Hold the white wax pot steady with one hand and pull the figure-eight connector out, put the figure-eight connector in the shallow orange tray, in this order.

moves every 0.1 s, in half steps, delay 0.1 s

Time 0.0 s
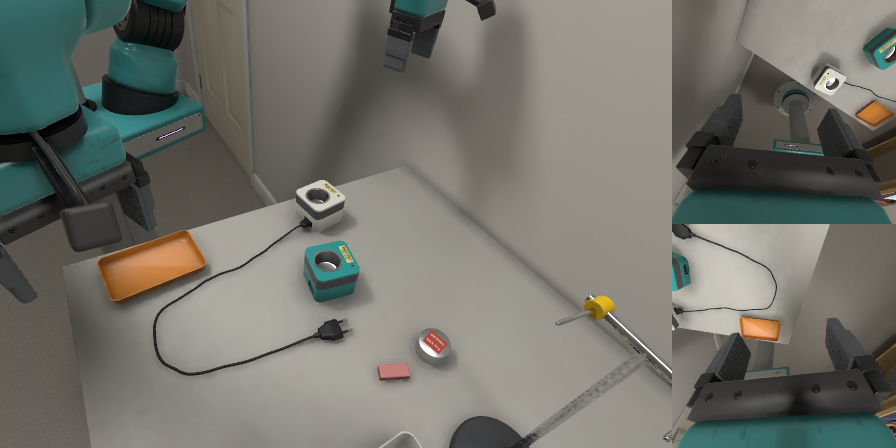C543 R453569308499600500443500418094 L538559422500600500443500418094

hold
R504504509500494500500 L499506498497506499500
R511512524500488500500 L494518495493516500500
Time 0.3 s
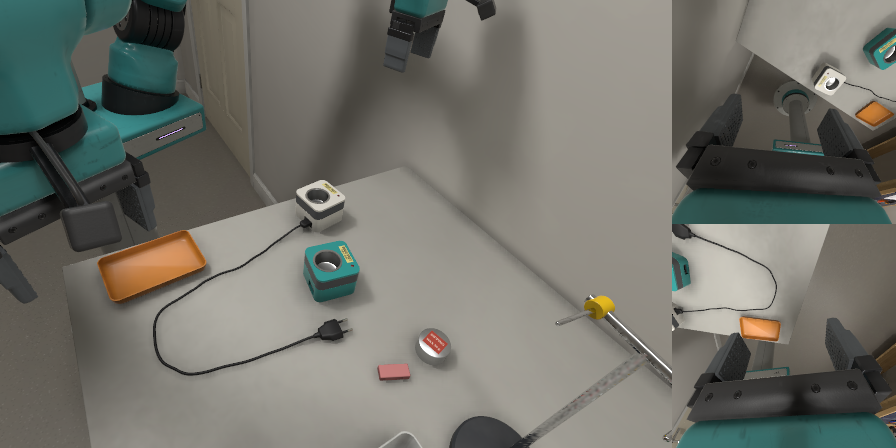C543 R453569308499600500444500417094 L538559422500600500442500418094

R525524551501476497500 L488536489487532499500
R537538579499464496500 L480554482480548499500
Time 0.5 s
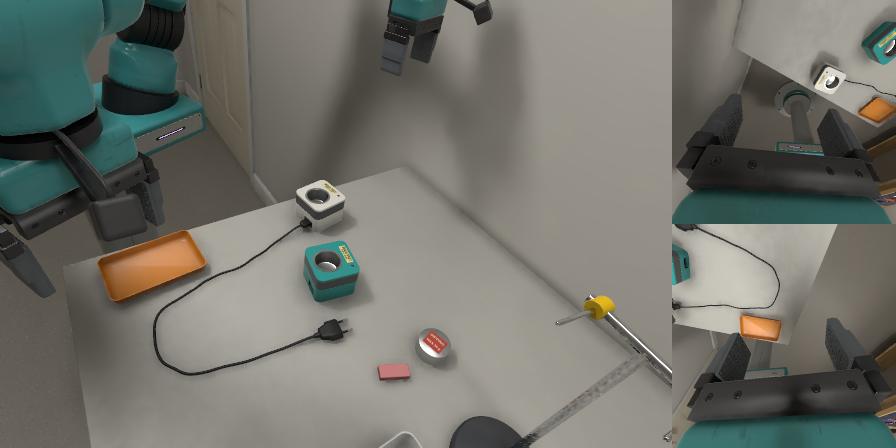C543 R454571311500600500449500414094 L537562422500600496436497424094

R545548598499456496500 L475566478476558500500
R548552603501454497500 L474570476474560498500
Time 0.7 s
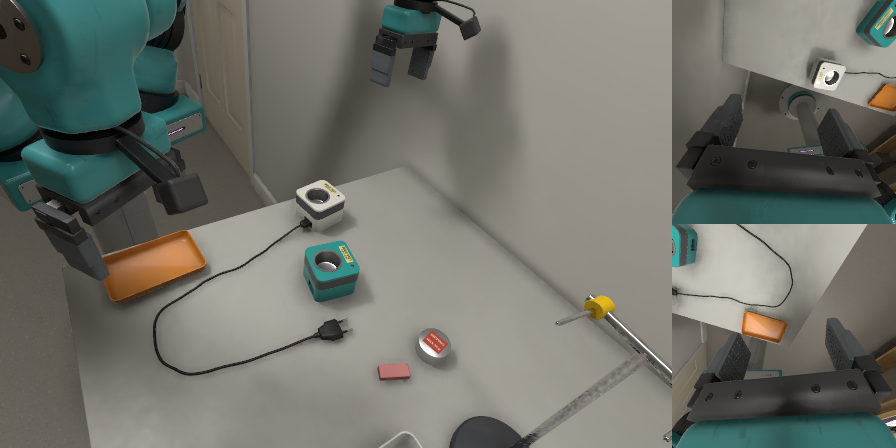C543 R458574318501600500459500409094 L535567420500600490425493434094

R551554606502454496500 L471572476474560498500
R553556606501454494490 L471572476476560500500
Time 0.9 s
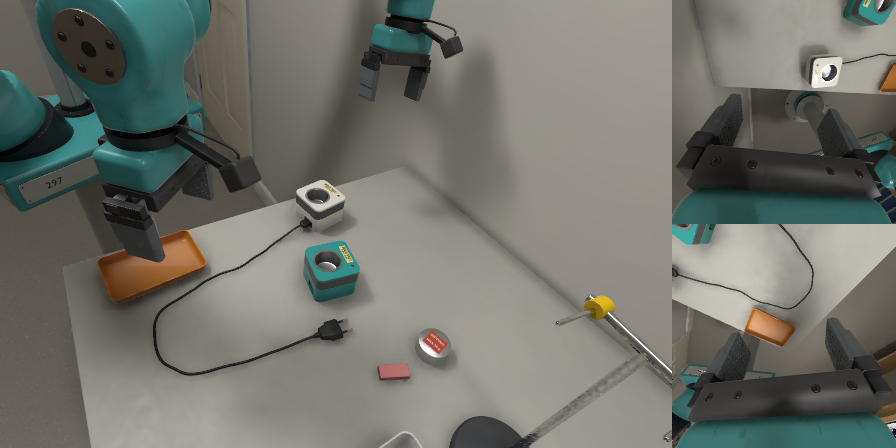C543 R464581333502600501480501402094 L532577417496598479410488459094

R552556605501456494500 L470572474476560500500
R551558603499456496500 L469570475474560498500
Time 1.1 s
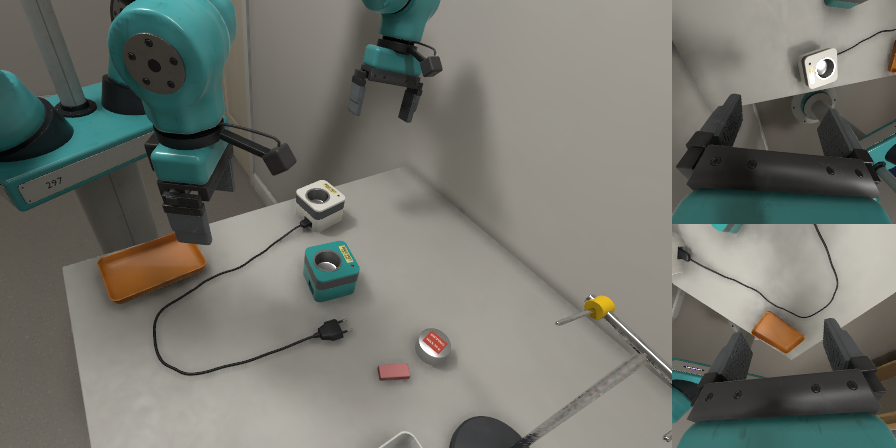C543 R469586341504600501493501400089 L529583414492596474404485476094

R554562604499454496500 L467572477474562498500
R553562599502454496500 L467568477476560500500
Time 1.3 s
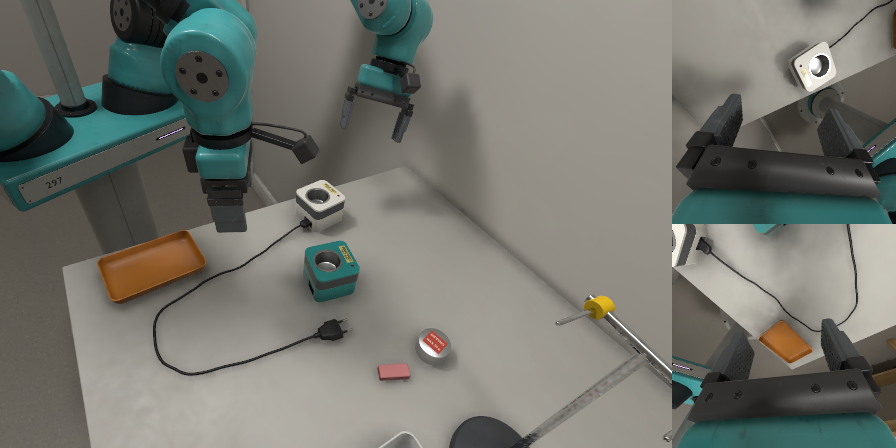C543 R476594356505600502514501401084 L525593411484593466401485506094

R554564596502454496500 L466568475476560500500
R553566595501454494500 L466566475473560499500
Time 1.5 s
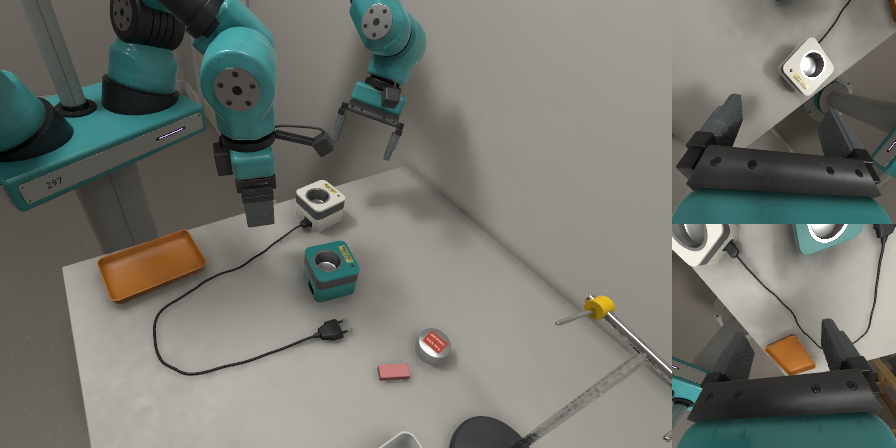C543 R481601367506600504531502405084 L521600408476589462405487530094

R546560578501456494500 L470556477474558498500
R541554559501458494500 L474546479477556499500
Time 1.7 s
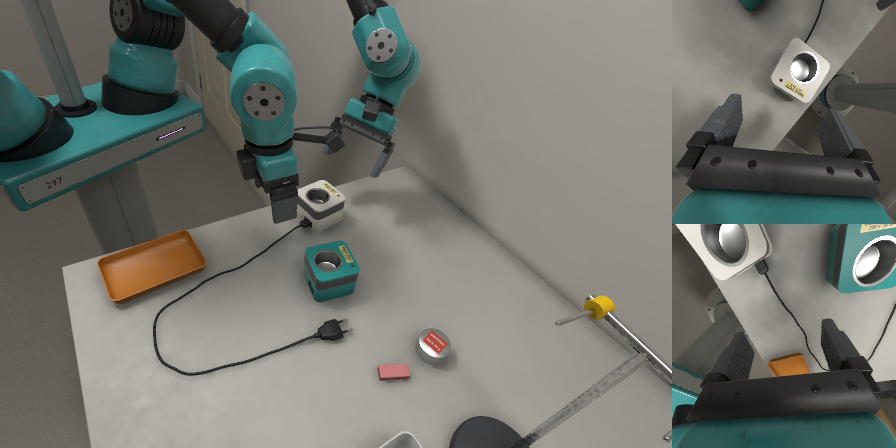C543 R487608377507600505548501412084 L518607406468586460414492551094

R529542538501468497500 L478532486483544500500
R520530522501478497500 L487522492487530499500
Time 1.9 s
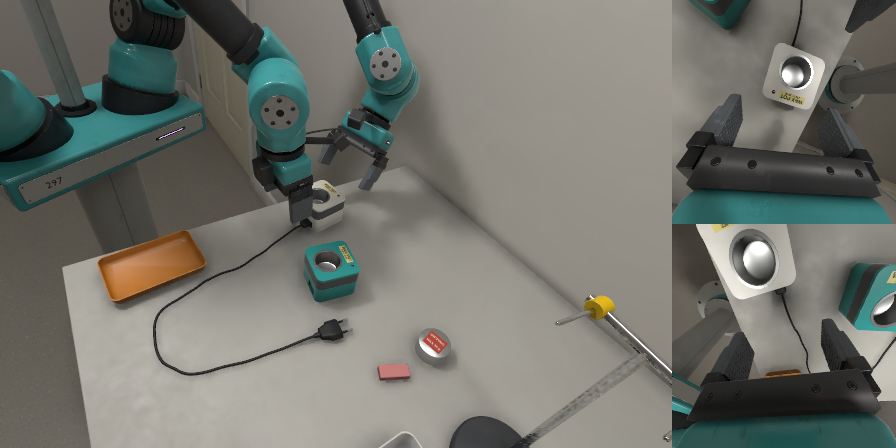C543 R491614382508600506560500420084 L515612403460583460426497568094

R512516511501488497500 L492512496493516500500
hold
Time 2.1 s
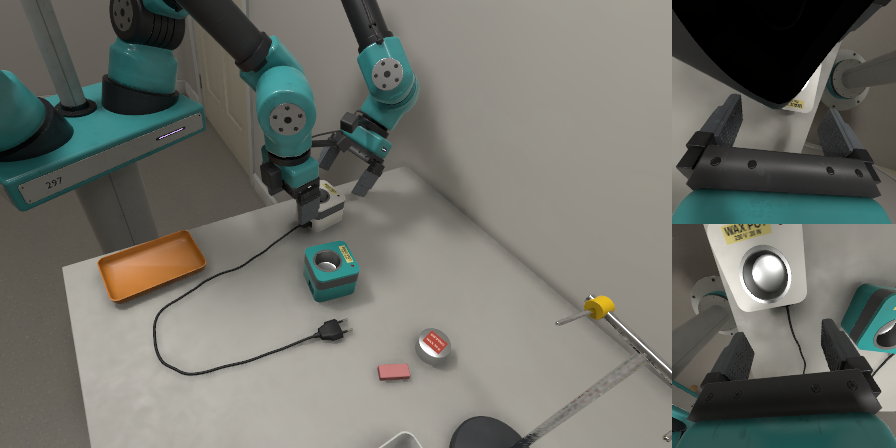C543 R493617384508599507566500425084 L514614403457581461433500574094

hold
L500500500500500500500
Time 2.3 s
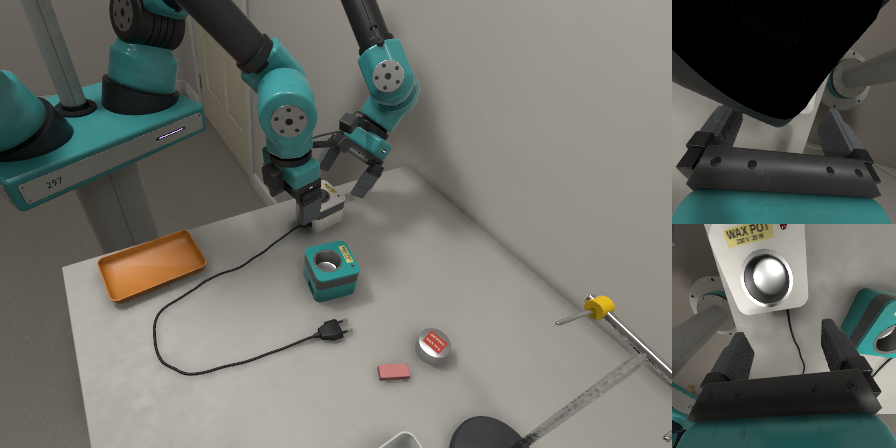C543 R493617384508599507566500425084 L513614403456581461434500575094

R499500498500500500484
R500506500 L495504496
R504514499500500500470 L488512493
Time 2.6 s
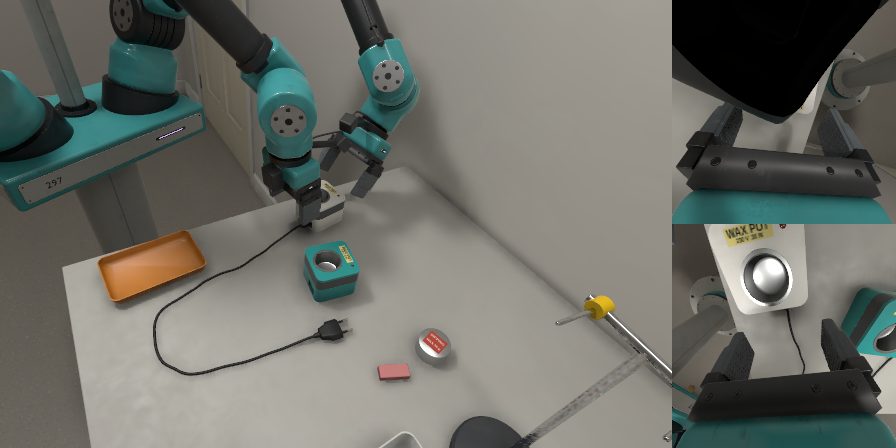C543 R493617384508599507566500425082 L513614403456581461434500575094

R507526500 L481524486500502500500
R509536499500500500472 L475534481
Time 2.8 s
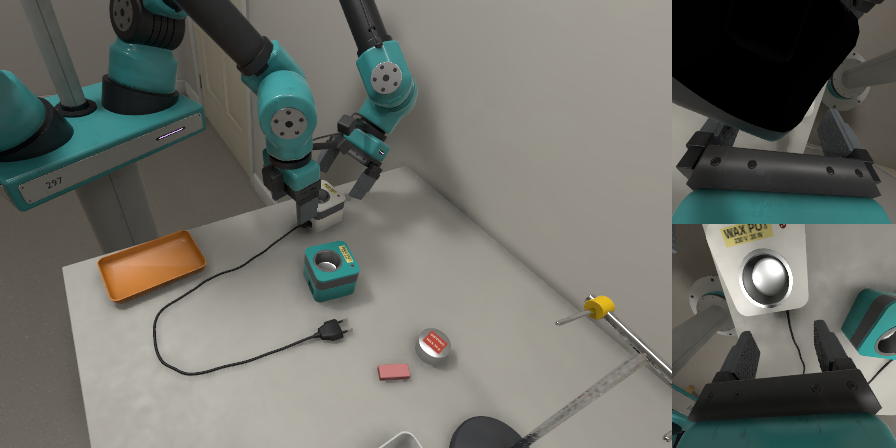C543 R493618384508599507566500425064 L512615402456581461434500575094

R510540500 L475538481500502500500
R511542502 L476536483
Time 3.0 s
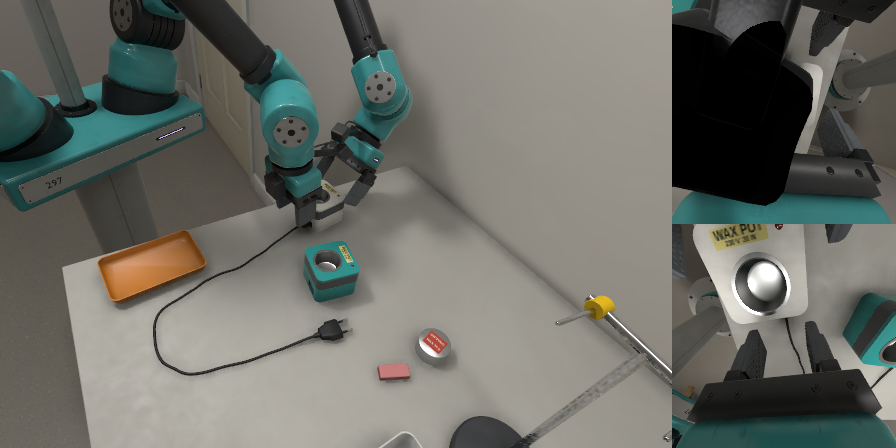C543 R494622384508599507566500425046 L510619400456581461434500576094

R508536502 L484528487
R504530502500502500500 L490518492500500500460
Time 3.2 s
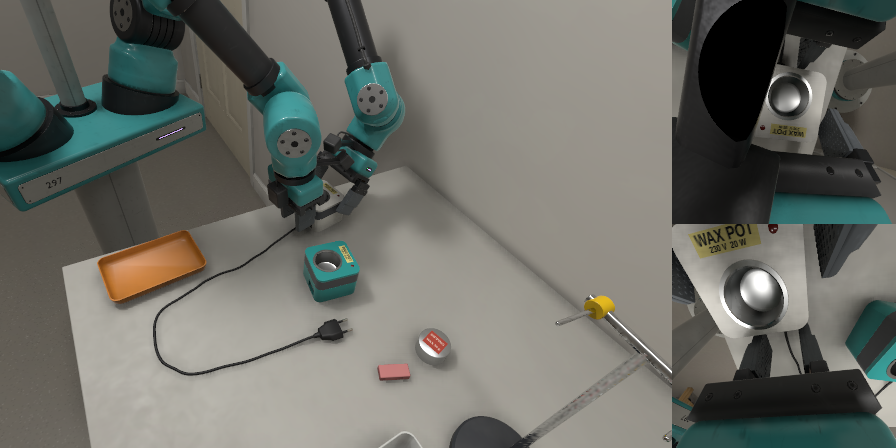C543 R495627385508599507566500425036 L507623398455581462435500576094

R502520503 L495508496500500500460
R501514502 L498504497500500500460
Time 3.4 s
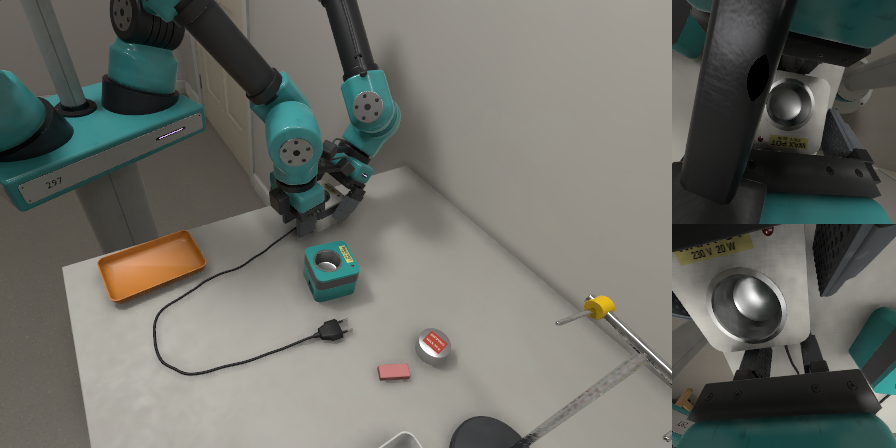C543 R496630385508599507566500425036 L506625397455581462435500576090

R502506499 L500500500500500500460
R502502499 L500500500500500500460
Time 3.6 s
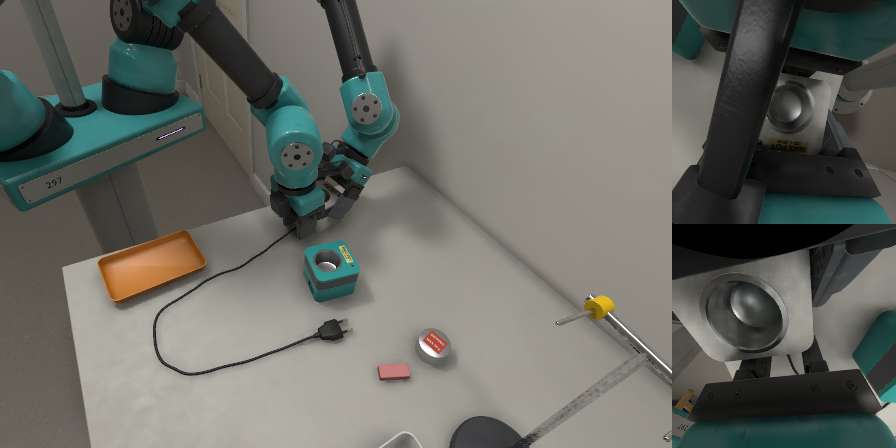C543 R496632385508599507566500424036 L506625397455581462435500576075

L500500500500500500490
R500500500500500500464 L500500500500500500490
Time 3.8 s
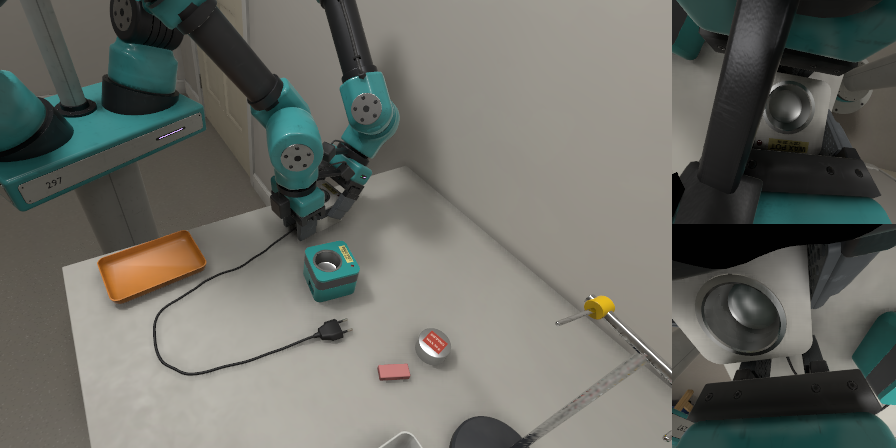C543 R496632385508599507566500424036 L506625397455581462435500576075

L500500500500500500490
hold
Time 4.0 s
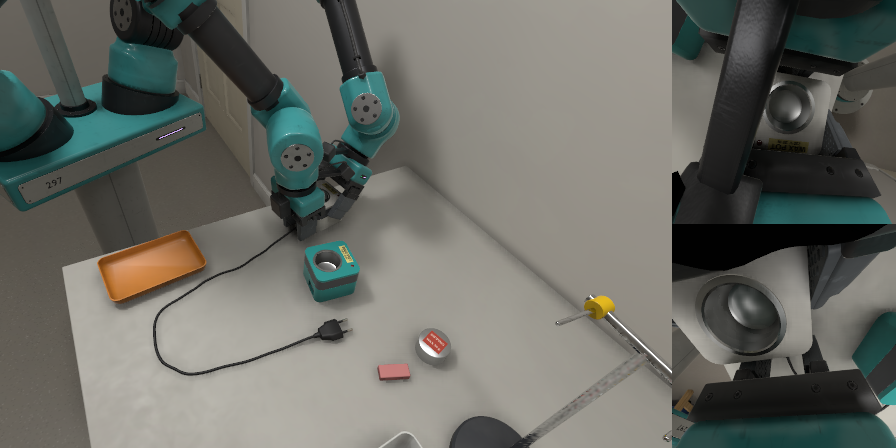C543 R496632385508599507566500424034 L506625397455581462435500576075

hold
R500500500
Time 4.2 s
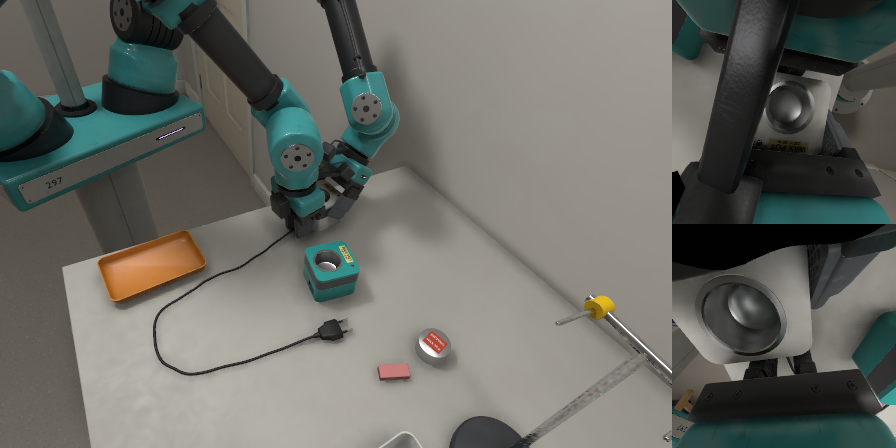C543 R496632385508599507566500424017 L506625397455581462435500576075

hold
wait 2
R495500496
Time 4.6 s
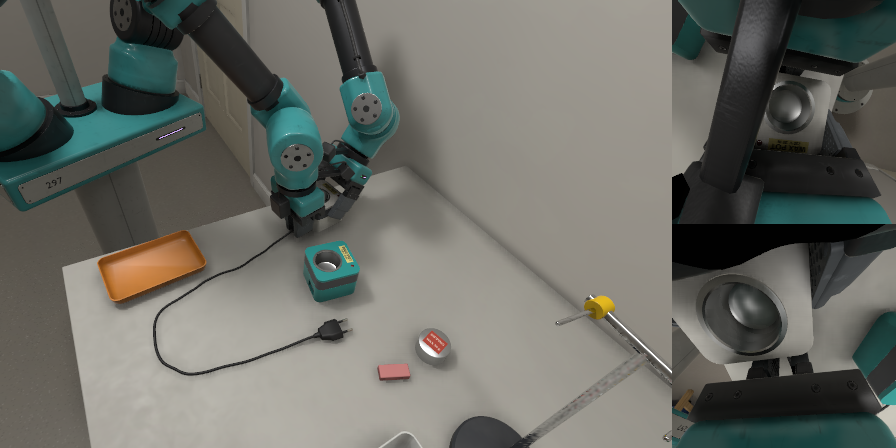C543 R496632385508599507566500424016 L506625397455581462435500576075

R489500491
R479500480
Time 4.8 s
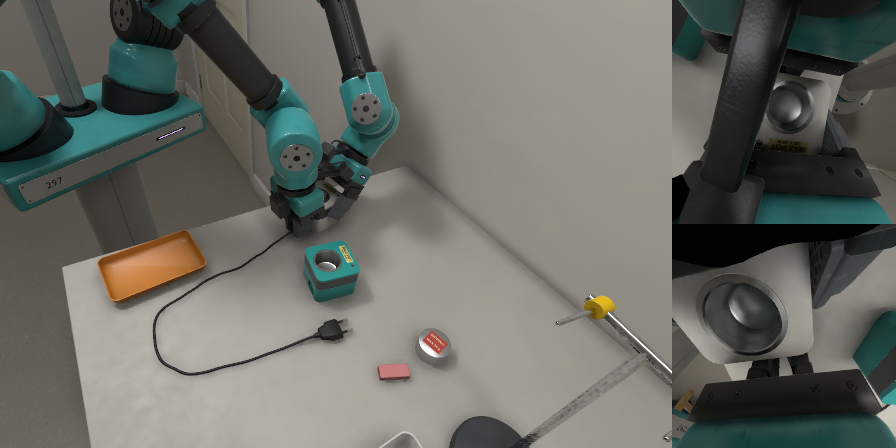C543 R496632385508599507566500424016 L505625397455581462435500576075

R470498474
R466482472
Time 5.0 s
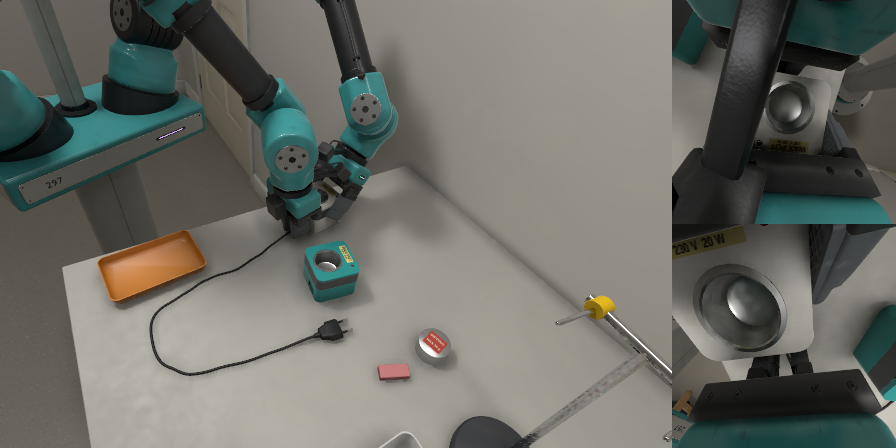C543 R494632383509599507566500425016 L505625396455580461435500576075

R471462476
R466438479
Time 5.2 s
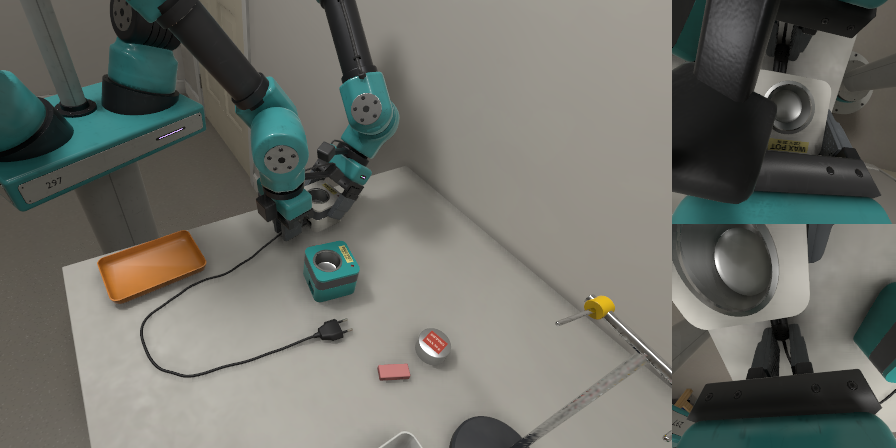C543 R491630381508599507566500424016 L505625396455581462435500576075

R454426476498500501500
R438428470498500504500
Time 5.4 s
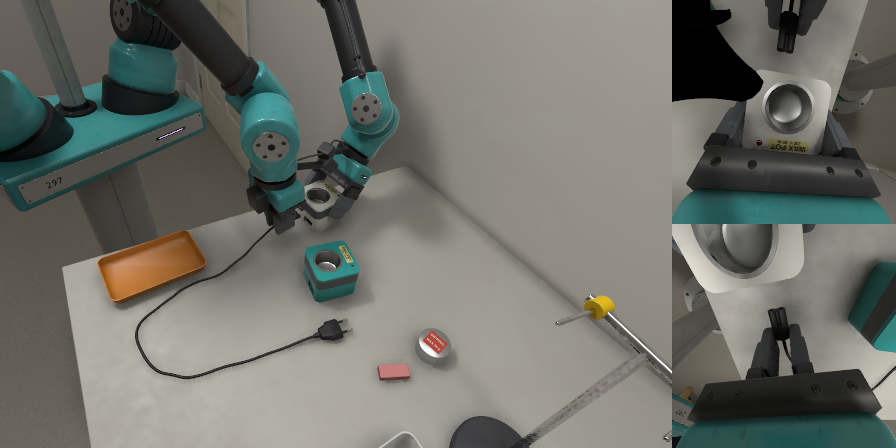C543 R486622378508599507565500424017 L506625397455581462435500576075

R425446464
R415464461498500504500
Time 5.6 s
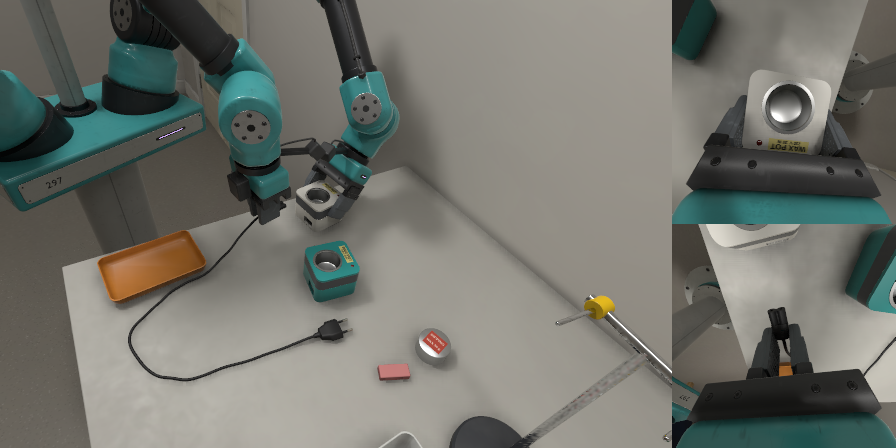C543 R481616375507600506566500424016 L506625397456581462435500576075

R407476457496500505500
R406492455495500506500
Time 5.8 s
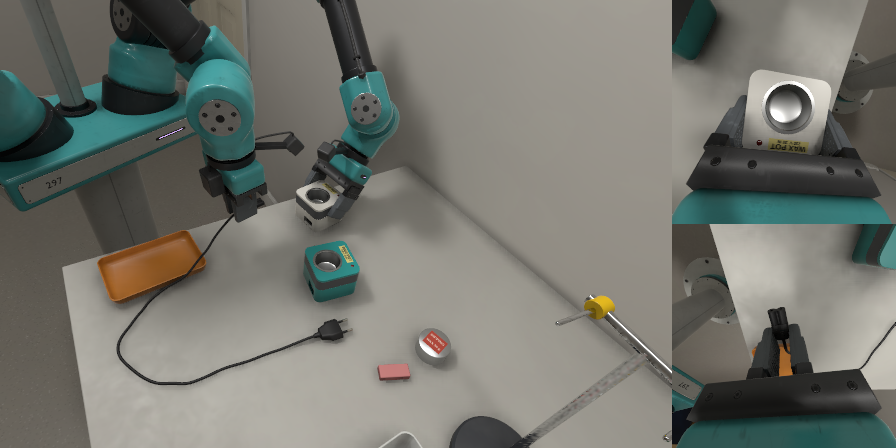C543 R470611370506600505566500425016 L506625397456581462435500576075

R406502455496500505500
R407512457496500505500
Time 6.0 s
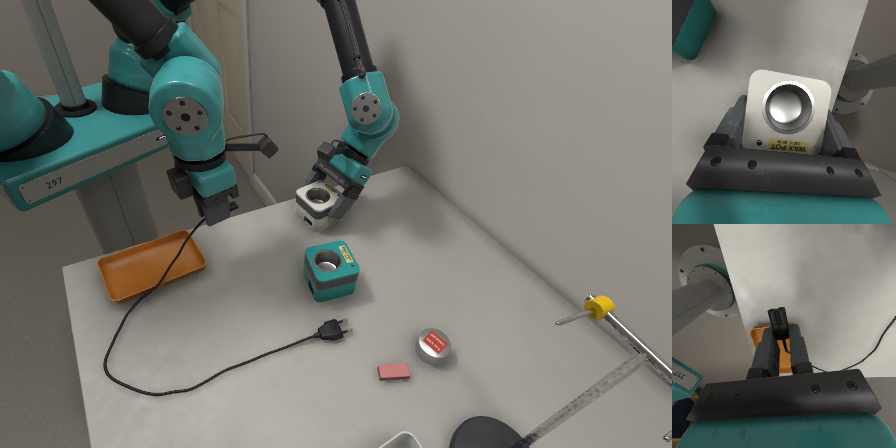C543 R459610365504600503566500424016 L506625397456581462435500576075

R411518459496500505500
R418524462
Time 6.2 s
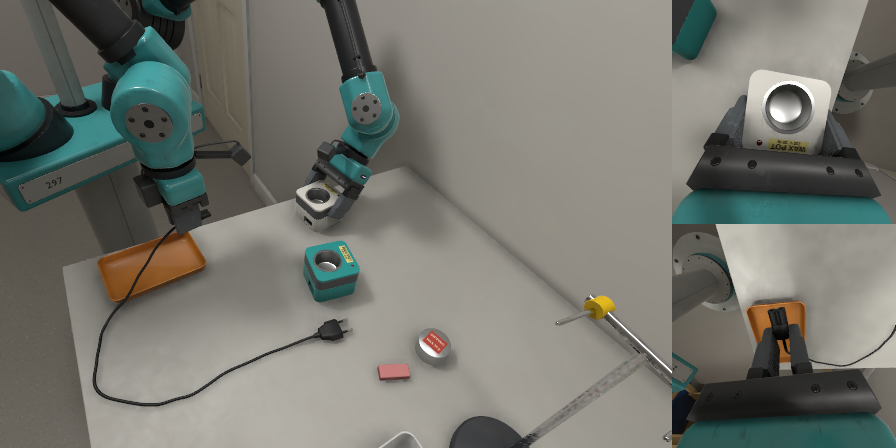C543 R449612360502600502566500425016 L506625397456581462435500576075

R432526469498500504500
R454520478
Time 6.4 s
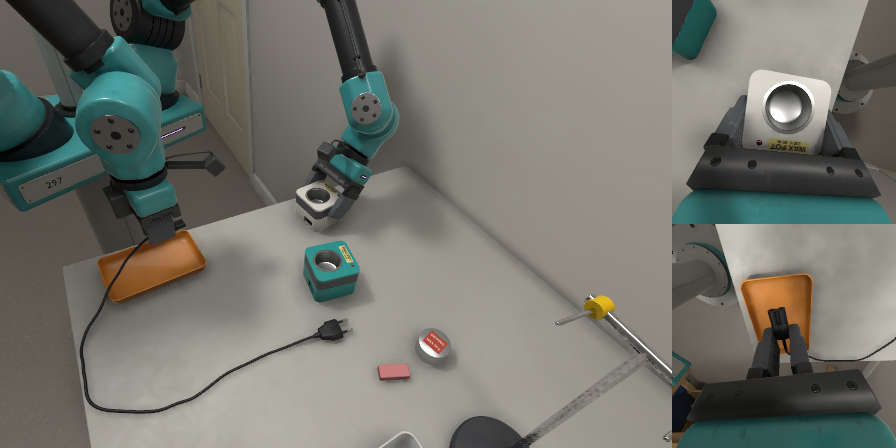C543 R441615356501600501566500425016 L506625397456581462435500576075

R474514486498500501500
R485506493498500501500
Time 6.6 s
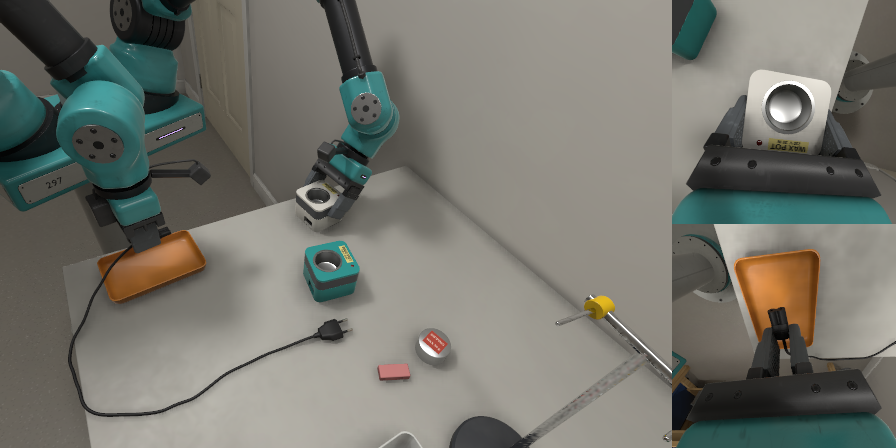C543 R436617354500600501566500425016 L506625397456581462435500576075

R496502498
hold
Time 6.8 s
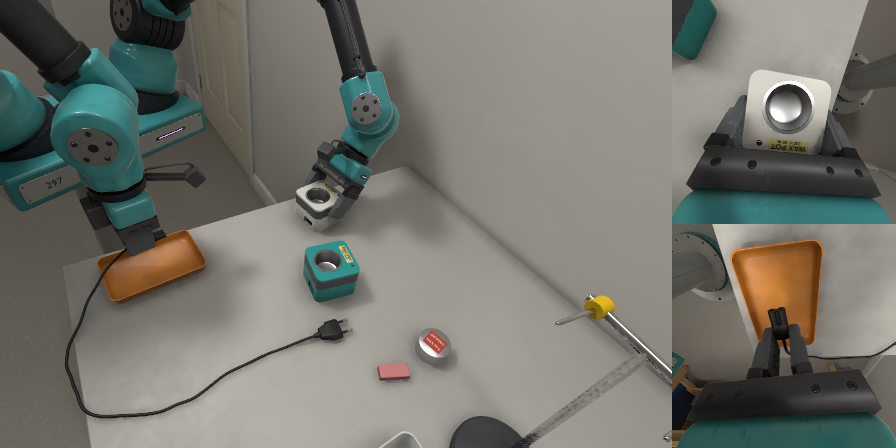C543 R435617353500600500566500425016 L506625397456581462435500576075

hold
R497512502
R495526503
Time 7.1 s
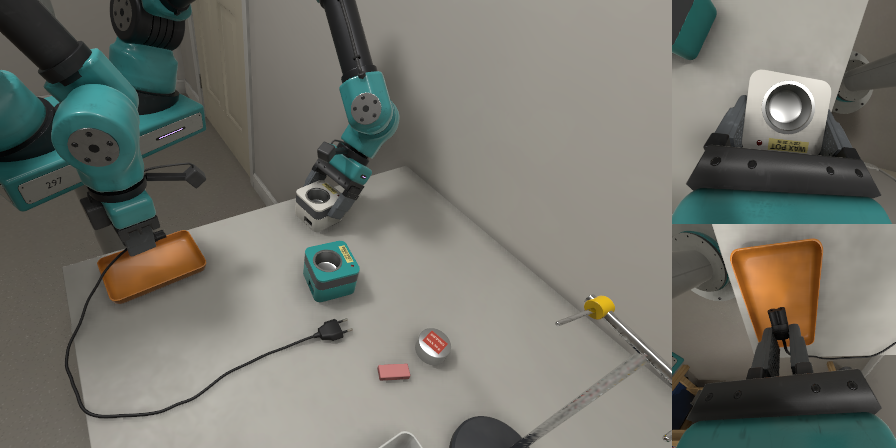C543 R435617353500600500566500425016 L506625397456581462435500576075

R493542505
R495552503
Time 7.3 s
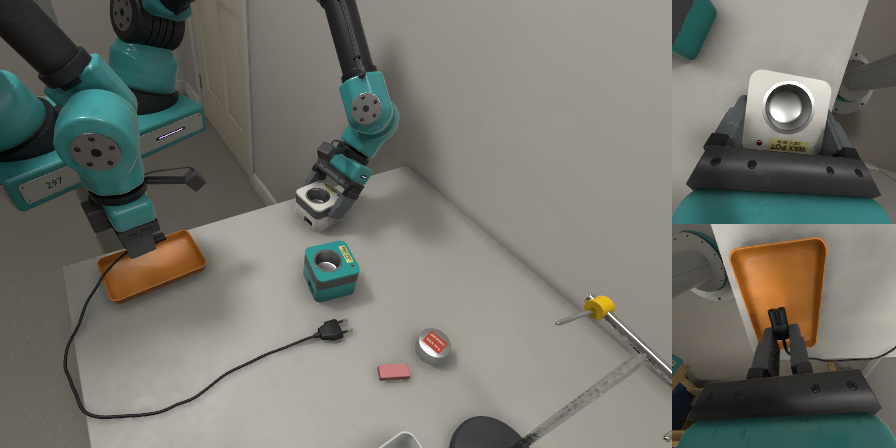C543 R435620354500600500566500425016 L506625397456581462435500576075

R498548504
R498540501
